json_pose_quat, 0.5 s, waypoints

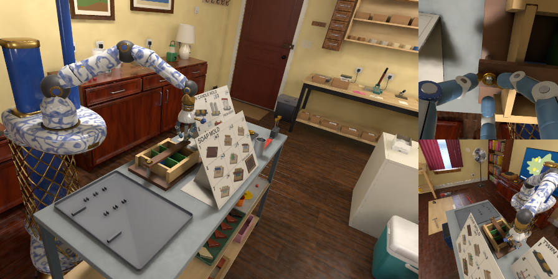R 513 354 945, 1 1 -100, -42 -91 -1, 26, tips 0 -21 147, 18 10 147, -18 10 147. Base. Camera 1133 -594 1549, -40 79 -47, 85 51 13
{"arm": {"position": [0.513, 0.354, 0.945], "rotation": [0.004, -0.976, 0.216, -0.002], "gripper": 0.026, "thumb": [0.000, -0.021, 0.147], "index": [0.018, 0.010, 0.147], "middle": [-0.018, 0.010, 0.147]}, "base": [0.000, 0.000, 0.000]}

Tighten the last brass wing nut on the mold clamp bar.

{"arm": {"position": [0.512, 0.349, 0.944], "rotation": [-0.001, -0.999, 0.038, 0.001], "gripper": 0.037, "thumb": [0.000, -0.032, 0.146], "index": [0.011, 0.017, 0.142], "middle": [-0.024, 0.014, 0.147]}, "base": [0.000, 0.000, 0.001]}
